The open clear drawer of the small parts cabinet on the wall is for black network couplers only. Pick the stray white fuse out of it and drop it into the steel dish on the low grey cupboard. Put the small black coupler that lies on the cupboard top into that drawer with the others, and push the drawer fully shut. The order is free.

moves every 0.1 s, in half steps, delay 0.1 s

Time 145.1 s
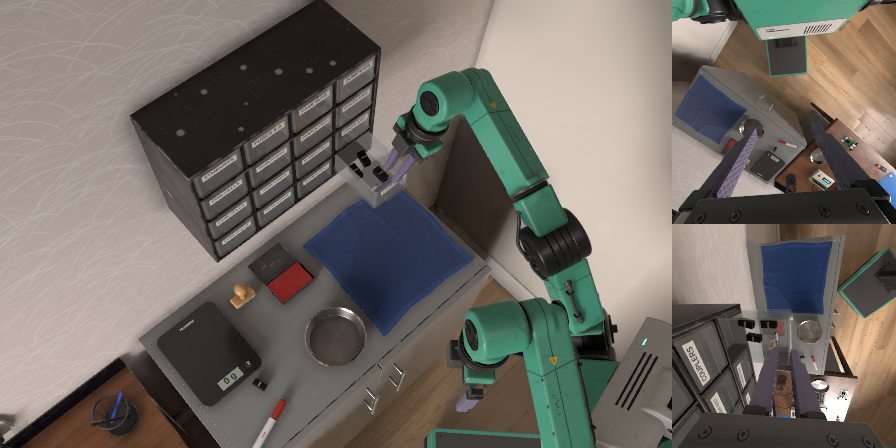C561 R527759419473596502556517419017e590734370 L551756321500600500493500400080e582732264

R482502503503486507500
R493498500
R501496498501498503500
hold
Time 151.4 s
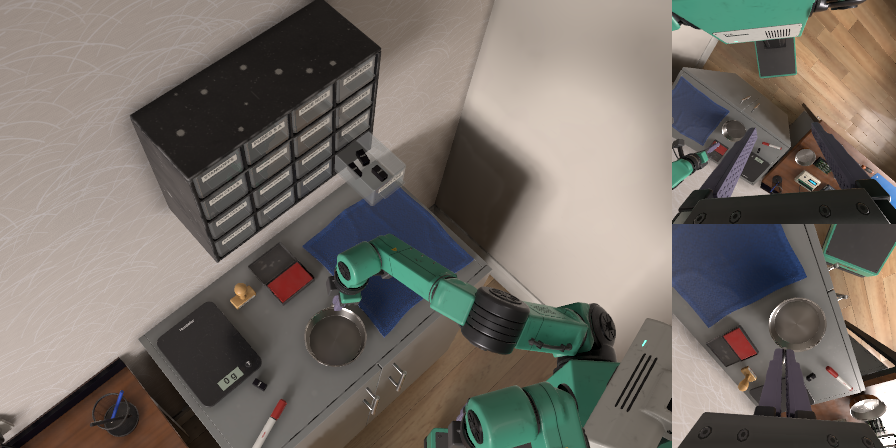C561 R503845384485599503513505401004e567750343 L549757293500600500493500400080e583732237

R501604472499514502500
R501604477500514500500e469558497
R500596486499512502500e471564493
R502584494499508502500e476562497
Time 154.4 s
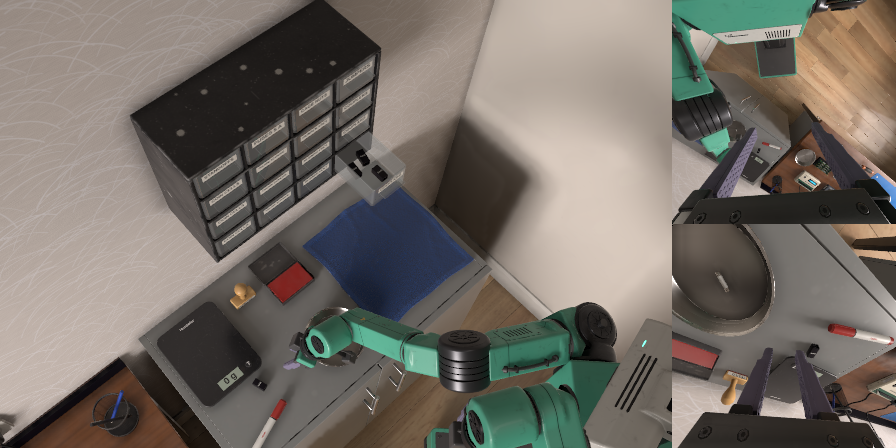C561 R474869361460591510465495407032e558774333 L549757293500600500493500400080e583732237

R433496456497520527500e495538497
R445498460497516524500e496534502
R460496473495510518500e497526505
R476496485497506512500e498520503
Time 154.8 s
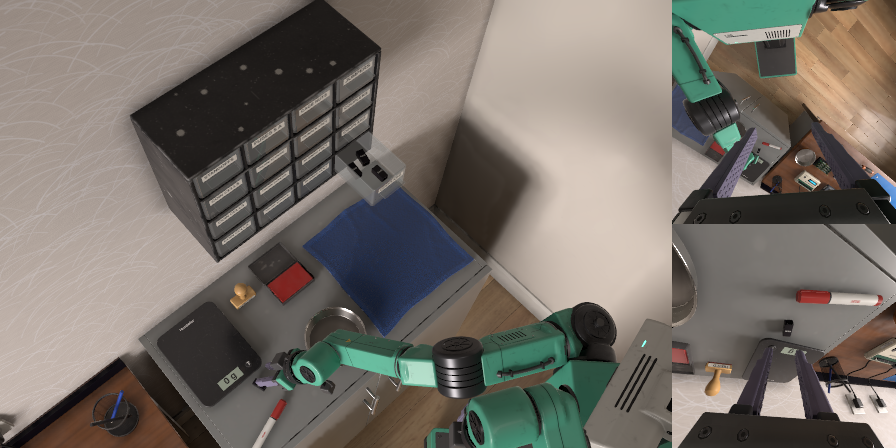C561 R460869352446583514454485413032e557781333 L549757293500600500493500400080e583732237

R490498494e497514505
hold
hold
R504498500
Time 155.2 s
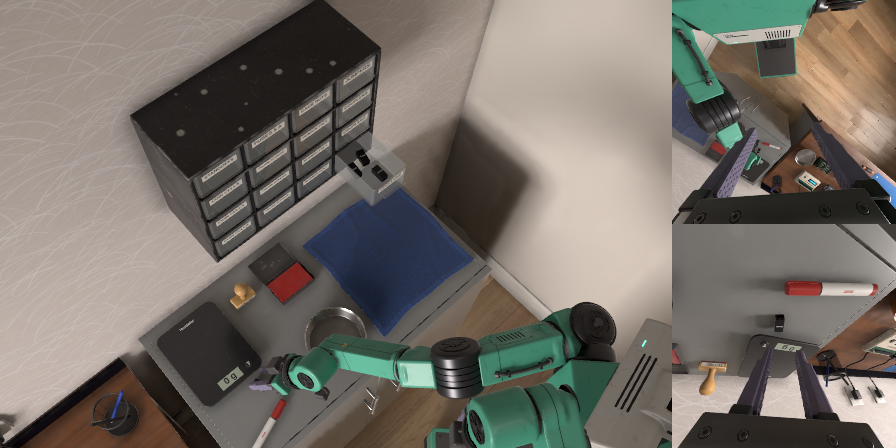C561 R458869351443581514453482414032e557783333 L549757293500600500493500400080e583732237

hold
hold
R504506500
R504516500502498501500
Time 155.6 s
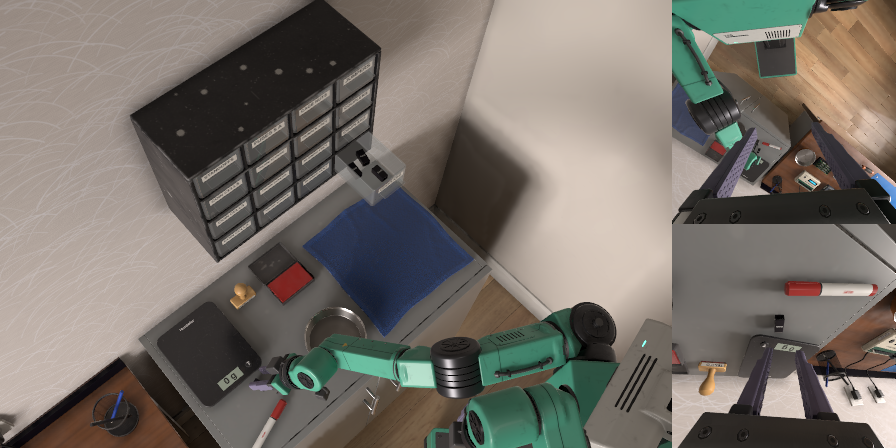C561 R458869351443581514453482414032e557783333 L549757293500600500493500400080e583732237

R504532500503496502500
R504544500502496504500
R506548502
R504542500502498501500e502546504
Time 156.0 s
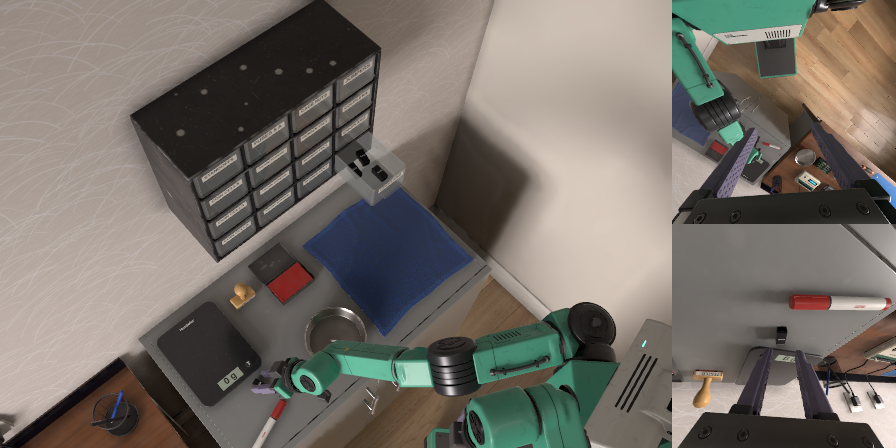C561 R458877351442580514455483412032e556788335 L549757293500600500493500400080e583732237

R504532500e503544499
R504520498
R504508498
L503498499
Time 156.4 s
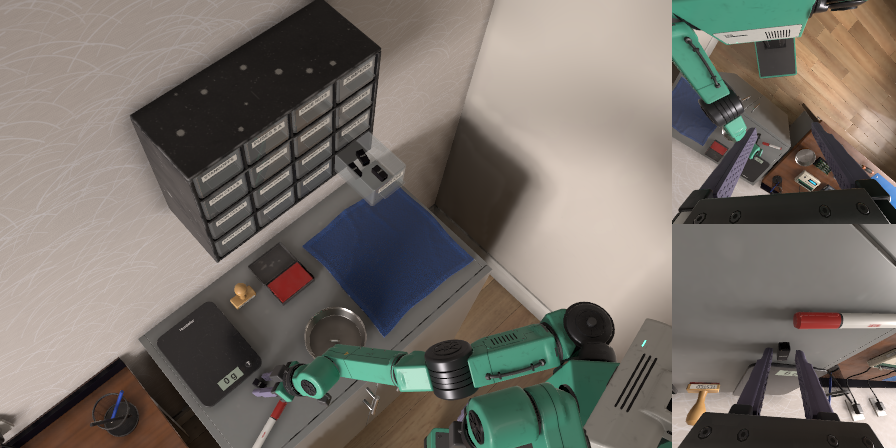C561 R458884351442580514456484412032e556795335 L549757293500600500493500400080e583732237

hold
R504498500499500502468
hold
hold
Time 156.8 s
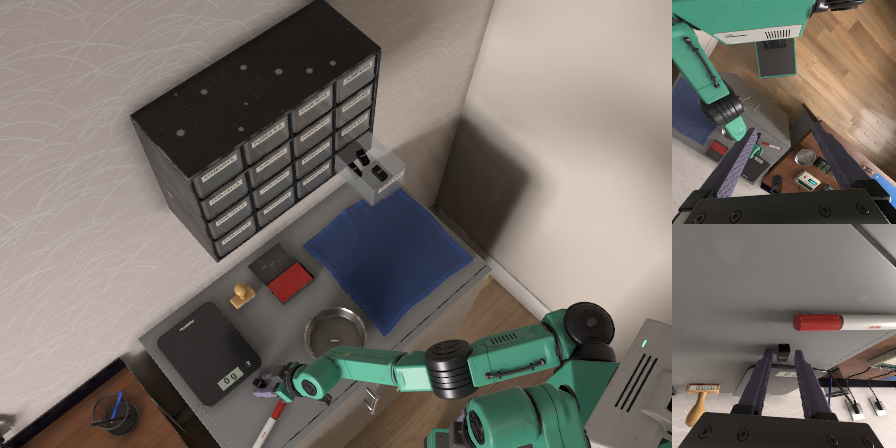C561 R458884351441580514456483412016e556796336 L549756293500600500493500400080e583732237

hold
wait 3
R503496502
R505496503
hold
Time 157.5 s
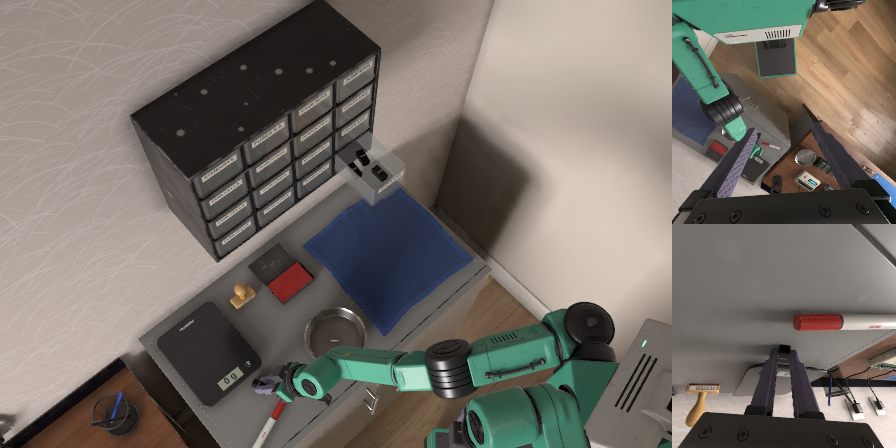C561 R458884351441580514456483412015e556795336 L549756293500600500493500400080e583732237

hold
hold
R504486500
R504474500499498497500
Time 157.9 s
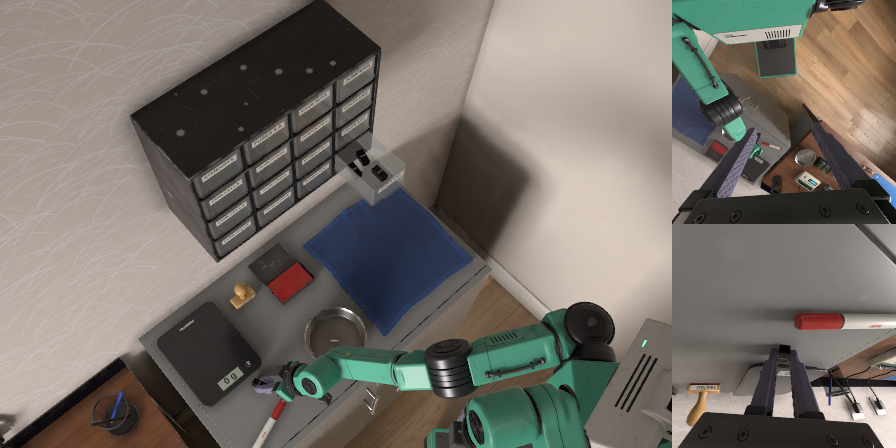C561 R458884351441580514456483412015e556795336 L549756293500600500493500400080e583732237

R507462497495490490500e499480494
R510452499490484482500e497476505
R515438510493482481500
R522426526496482483500
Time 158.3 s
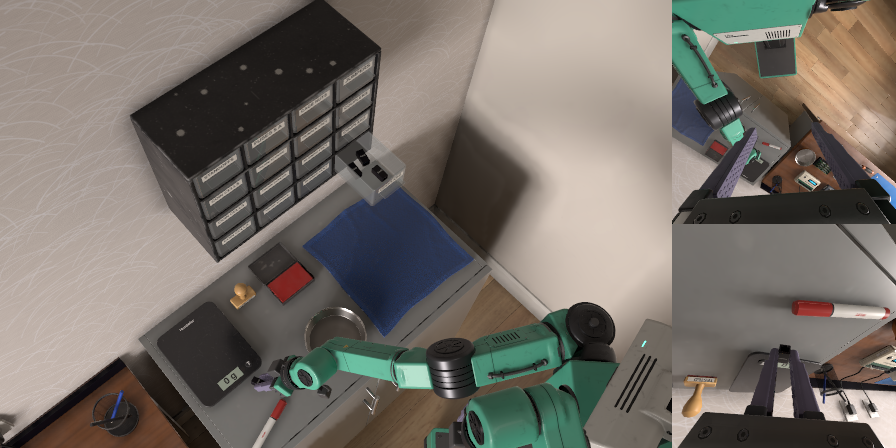C561 R459876351446584508461483410015e556790335 L549756293500600500493500400080e583732238

R523414538500482488500
R526408545503482492500
R528406549506482494500
R529406551508484495500
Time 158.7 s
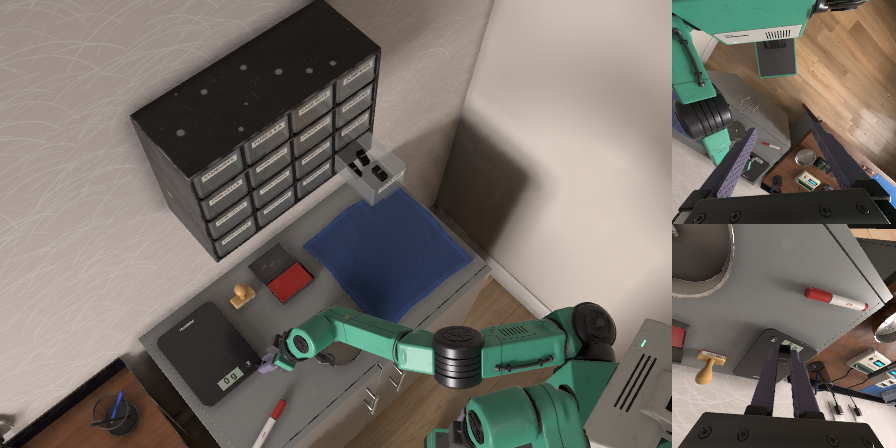C561 R463859358453588500472485405015e557776336 L549756293500600500493500400080e583732238

R528406553508484498500
R527408550507484500500
R530408550507484500500e517448518
R531406548507484500500e519450519
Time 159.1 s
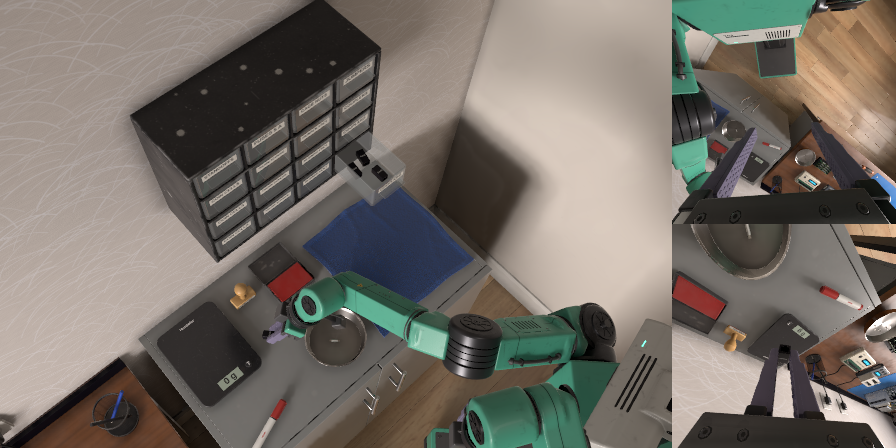C561 R468839369454589500484491402015e560764337 L549756293500600500493500400080e583732238

R535406546506484502500e522452518
R536408544506484502500
R537408542506484502500
R537406542505482503500
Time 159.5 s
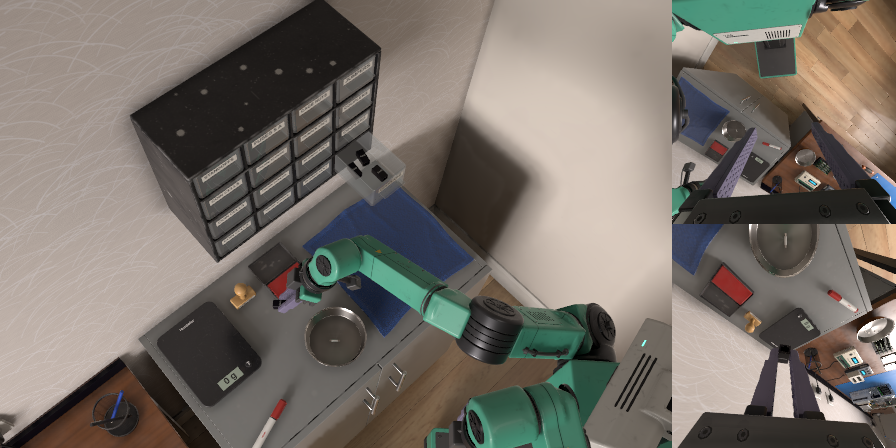C561 R475819379453588498496496400015e566752340 L549756293500600500493500400080e583732237

R540408542505482503500
R541408540505482503500
R542408538504482505500
R542408538504482505500e530468535
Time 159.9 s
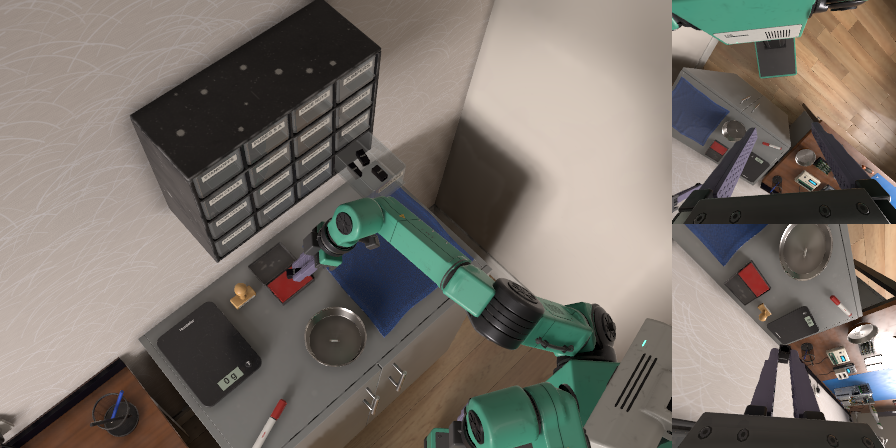C561 R483799388451587495509500400015e571744345 L549756293500600500493500400080e583732238

R545410538504482505500
R545412541504482505500
R548414544506482506500
R549416545506480506500
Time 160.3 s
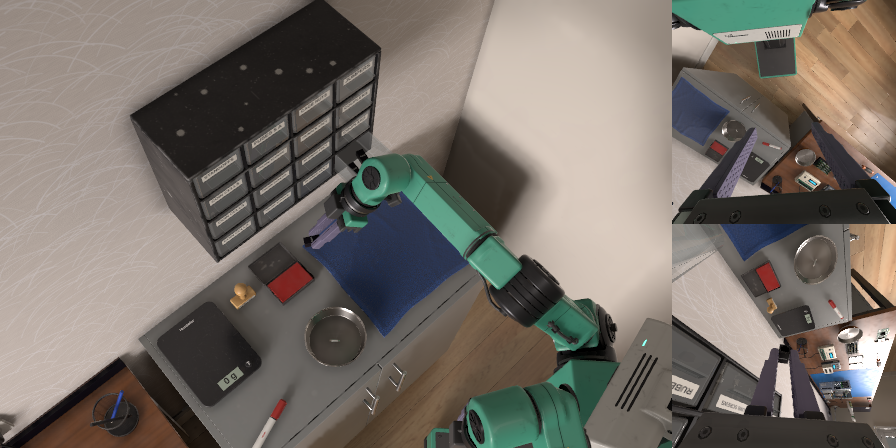C561 R492780397449585491523504403015e578738352 L549756293500600500493500400080e583732237

R553420548506480506500
R557426552507482504500
R562440558508482505500
R566456563508480505500
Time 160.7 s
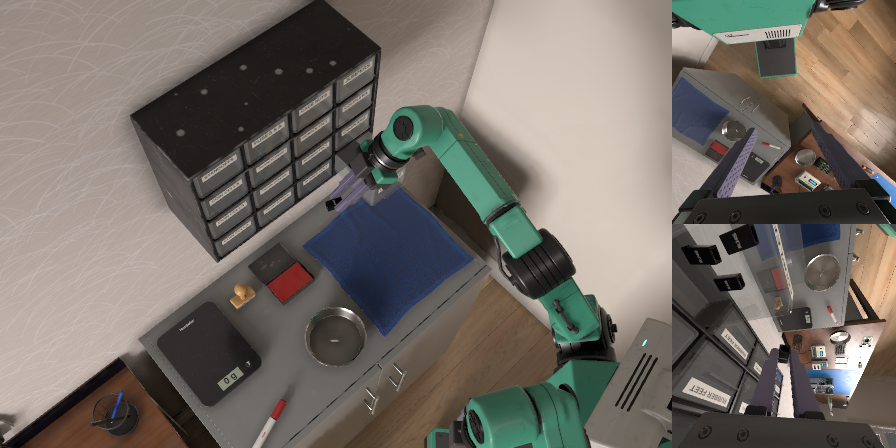C561 R503763408447584488536509407015e584735363 L549756293500600500493500400080e583732237

R565474565507480504500
R561494560505478503500
R544516539499478502500
R524534515490478501500
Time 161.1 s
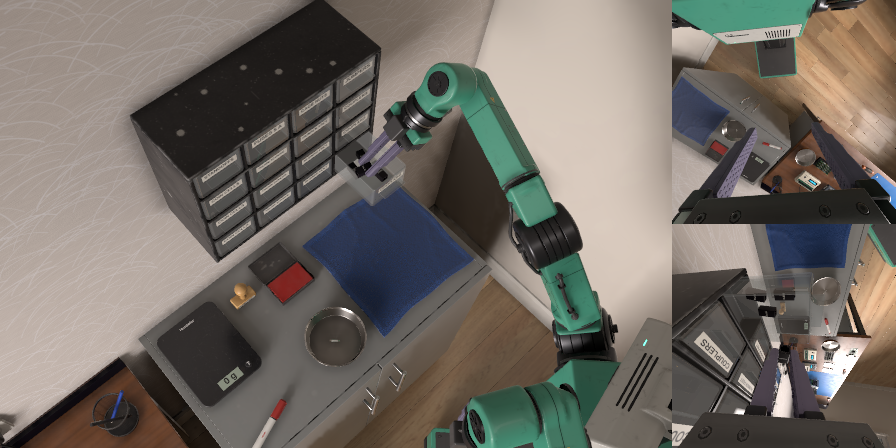C561 R517757422446583484550515415015e589737376 L550756293500600500493500400080e583732237

R510554499486478496500
R504564493488480493500e492530535
R502556494491488492500
R503540495495494492500
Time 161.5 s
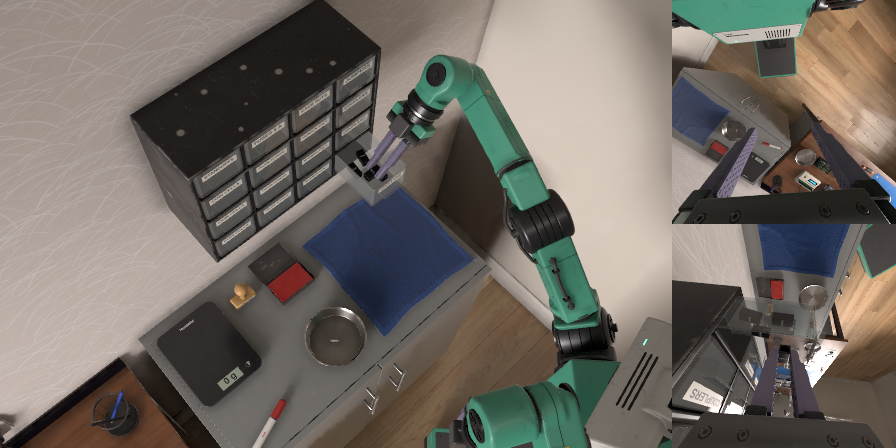C561 R520768424452582468563507423015e589743385 L549757293500600500493500400080e583732237

R505526496
R505518496499498497510
R503508495500500500507
R502502497500500500500
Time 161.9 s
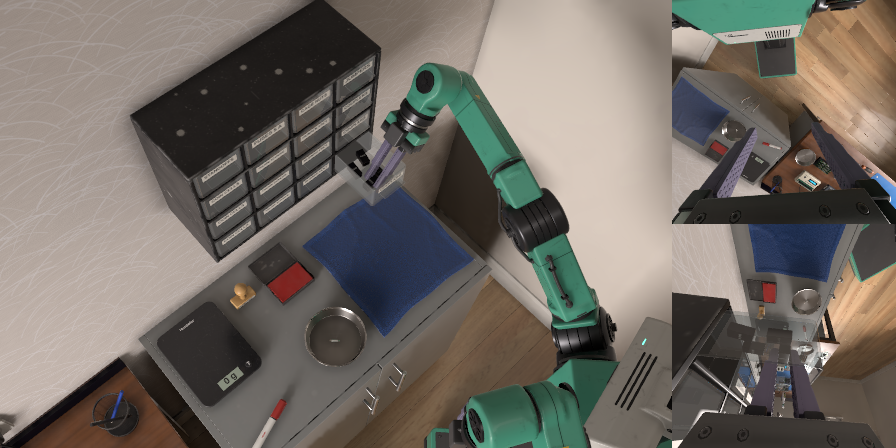C561 R520775424457583465566503425015e588744386 L549756293500600500493500400080e583732237

hold
hold
hold
hold
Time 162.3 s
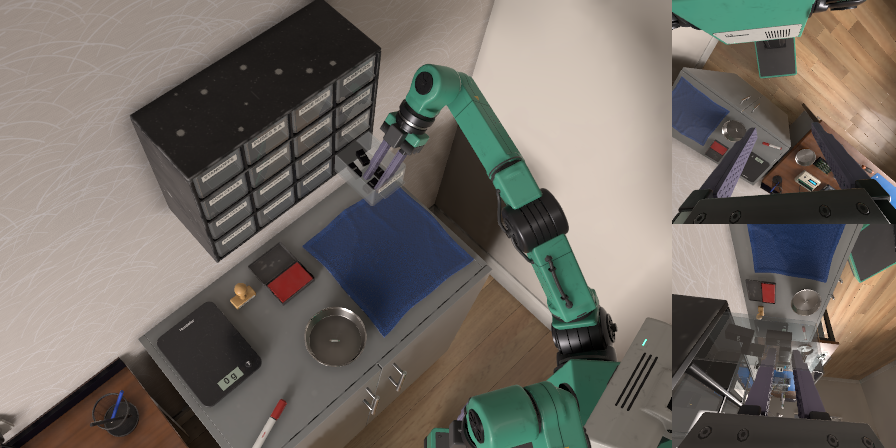C561 R520776424457583465566502425022e588744386 L549756293500600500493500400080e583732237

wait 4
R502498494
hold
hold
R502498497
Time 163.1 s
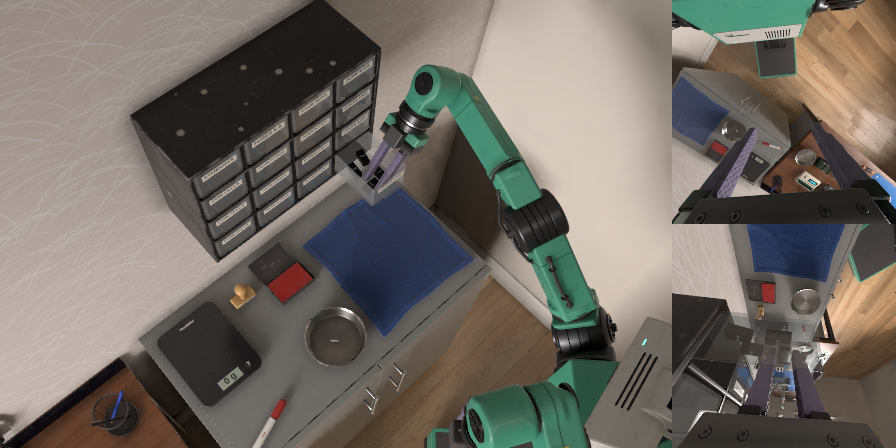C561 R520776423457583465566502425022e588744385 L549756293500600500493500400080e583732237

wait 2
R502488497501502503500
R502474497503504507500
R504450498505506510500
R505430496506508513478
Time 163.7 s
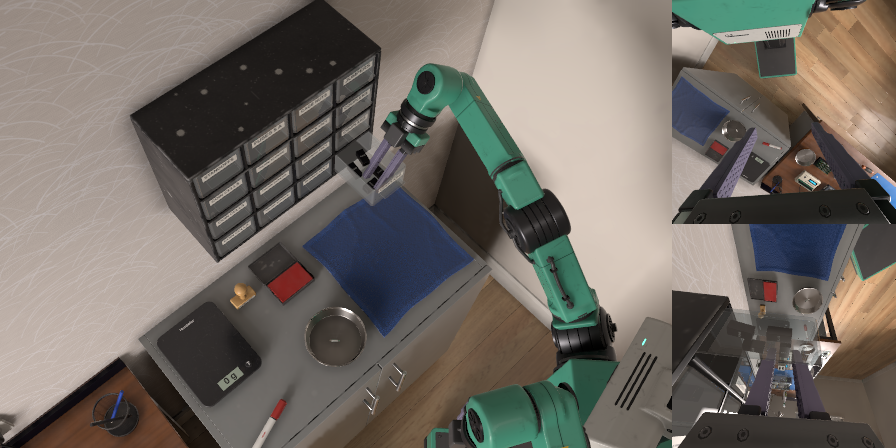C561 R520773424454582466565505424022e588743384 L549756293500600500493500400080e583732237

R512436489511508505500
R522452481519506493500
R528474475523504482500
R532492473524502473500
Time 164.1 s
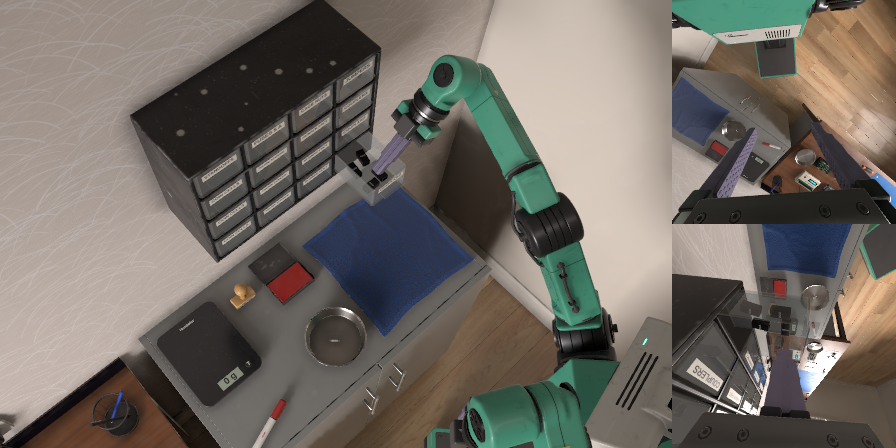C561 R522761422450583476560513421000e591737379 L550756293500600500493500400080e583732237

R534500472524500470500
R534502472524500470500
R536502473524500470500
R536504473524502470500
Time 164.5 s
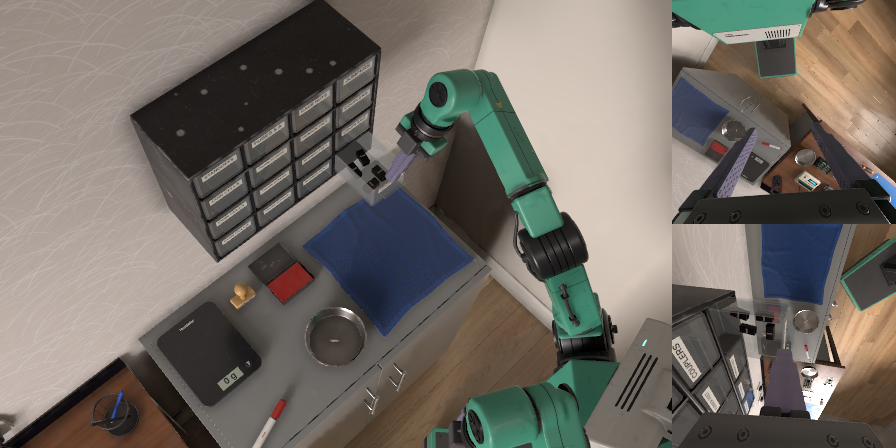C561 R529760417469595493563515423000e589733367 L549757293500600500493500400080e583732238

R530518474523502472500e490494444
R523534482519500477500
R511550493511500486500
R501560506
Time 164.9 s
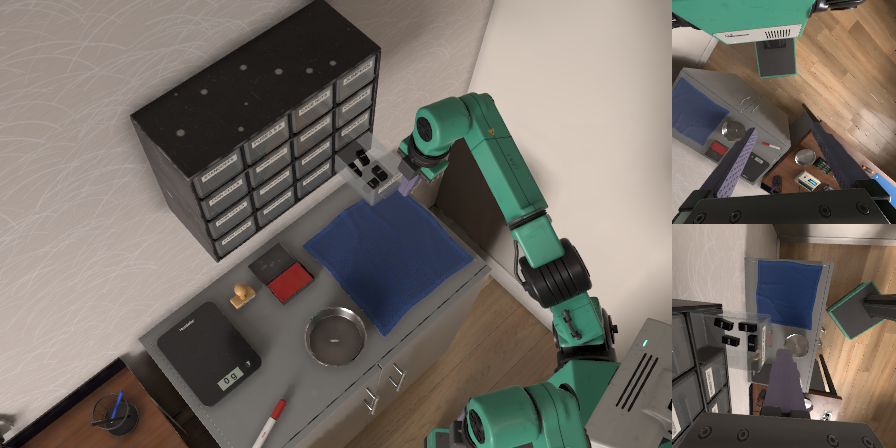C561 R535765412488599509565515425000e587732354 L549756293500600500493500400080e583732238

R486544522503500499500
R474520533505500503500
R464504541511500509500
R458500547516500515500
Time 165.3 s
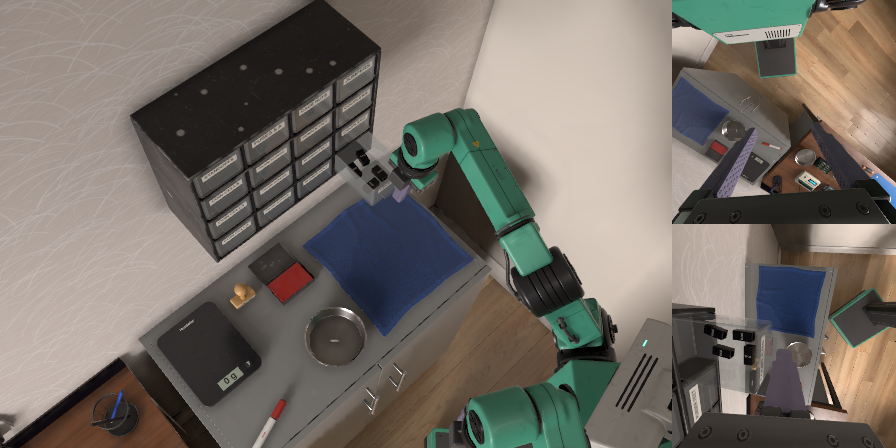C561 R532774416490599512565516426000e584734354 L549756293500600500493500400080e583732237

R456498550520500520500
R456498550522500521500
R458498547522500518500
R462498545518500516500e495504511
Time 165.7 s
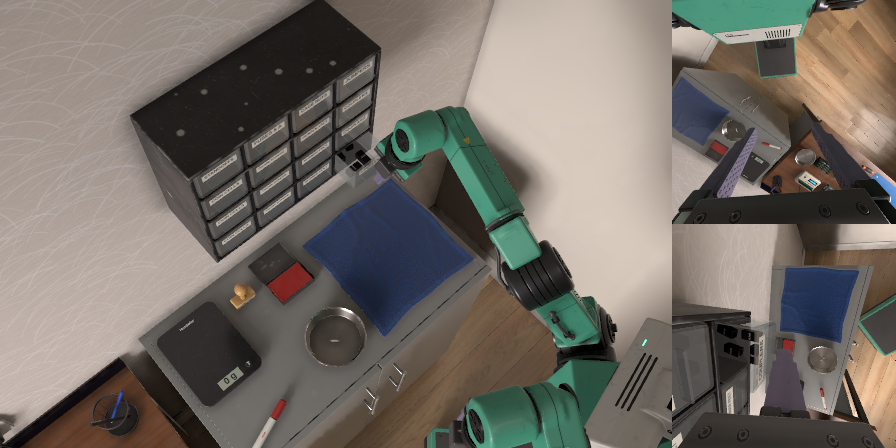C561 R522774427478594525562534429000e582736356 L549756293500600500493500400080e583732237

R471498534513500513500e498504515
R482496522
R489496514
R491498511
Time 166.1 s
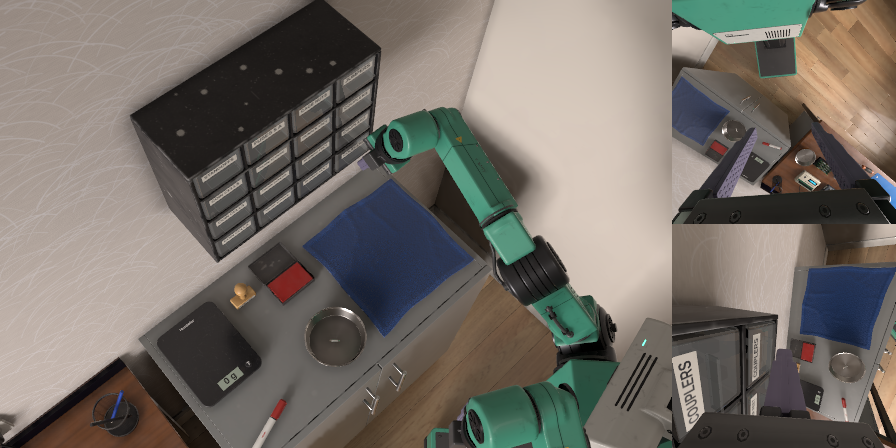C561 R515775435471589534558545432000e581737359 L549757293500600500493500400080e583732238

R497500505502500501500
hold
R500498500
hold
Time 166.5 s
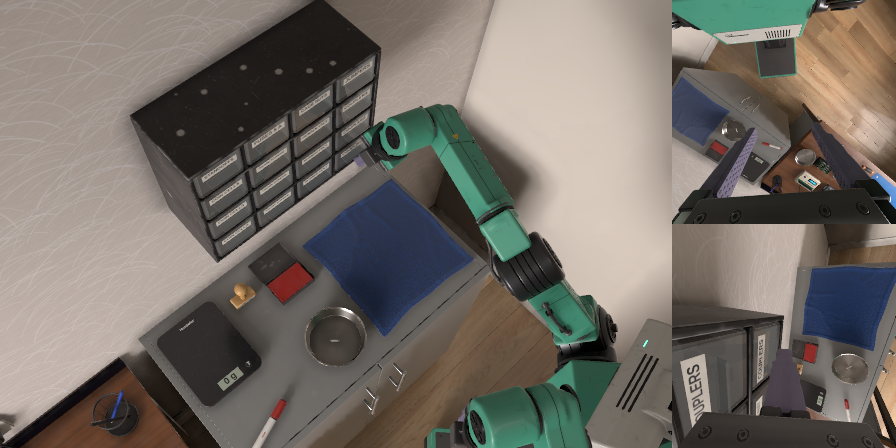C561 R514775436470589534558545433000e580738361 L550756293500600500493500400080e583732238

hold
R506498494
R511498486500500500540
R525496471500500500540
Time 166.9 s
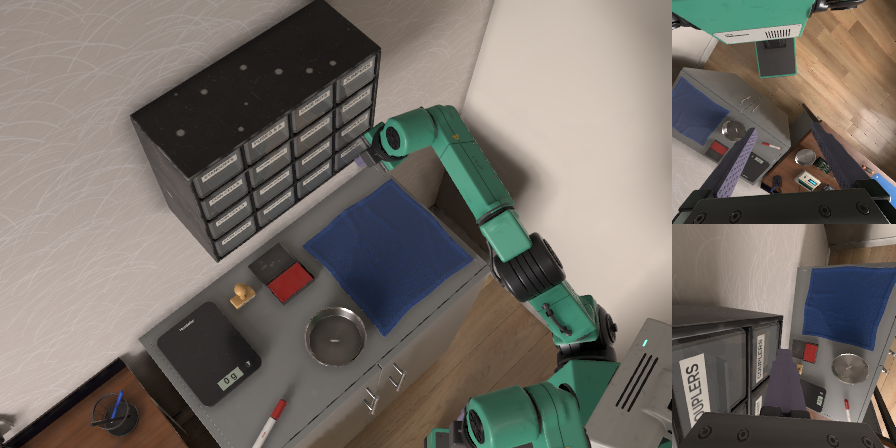C561 R514775436470589534558545433000e580738361 L549756293500600500493500400080e583732238

R539494456500500500540
R552490440500500500540
R559486433500500500540
R556488438500500500537
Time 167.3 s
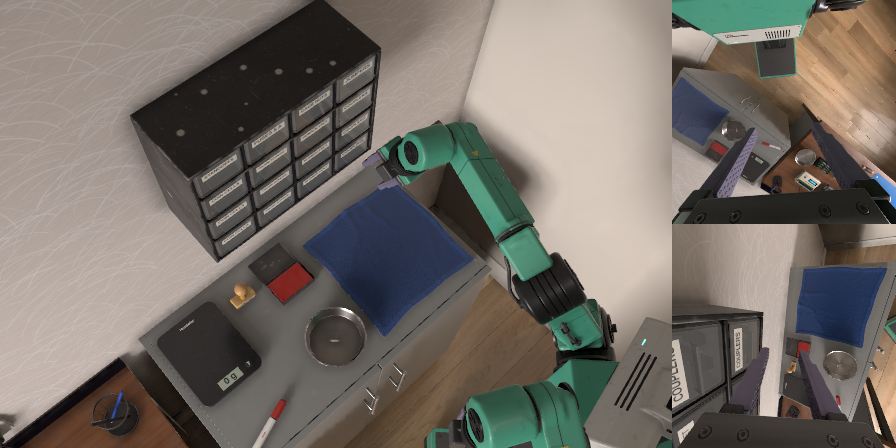C561 R523774426470589535558546433057e585733350 L549756293500600500493500400080e583732238

R546492449e535488451
R531494465
R520496480
R511500490
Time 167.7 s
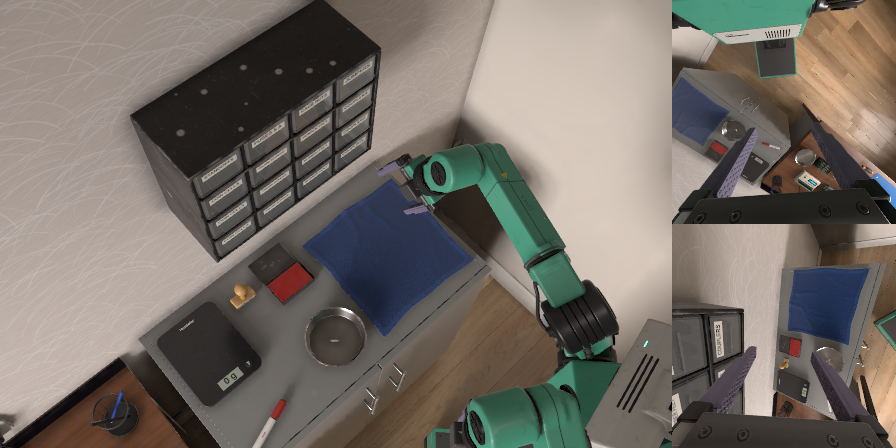C561 R531772417469589535558547433080e593730338 L549756293500600500493500400080e583732238

hold
R502498497
hold
hold
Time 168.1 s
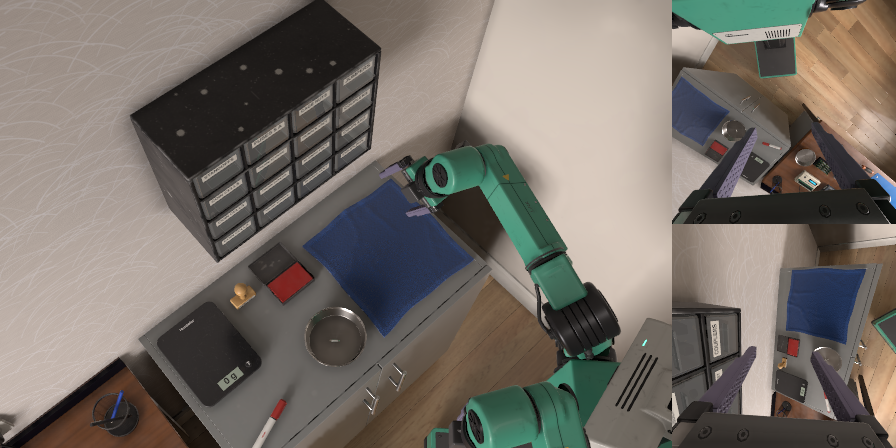C561 R532772416470589535558546433080e594731336 L549757293500600500493500400080e583732238

R503498499
hold
hold
hold
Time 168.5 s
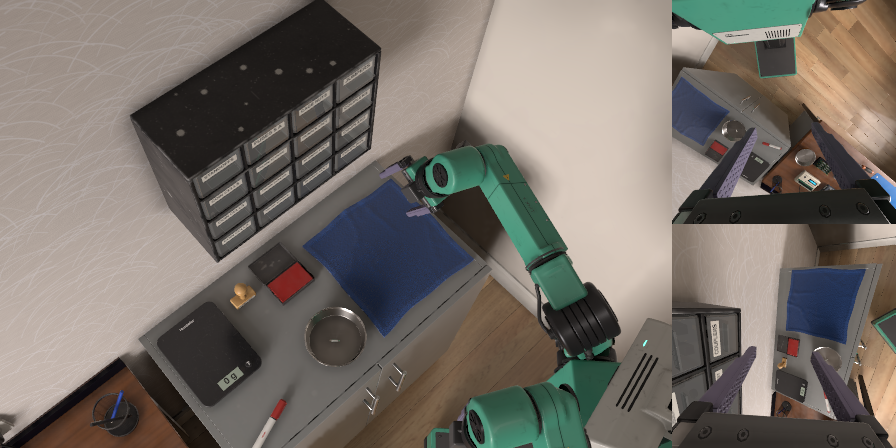C561 R532772416470589535558546433080e594731336 L549756293500600500493500400080e583732237

done
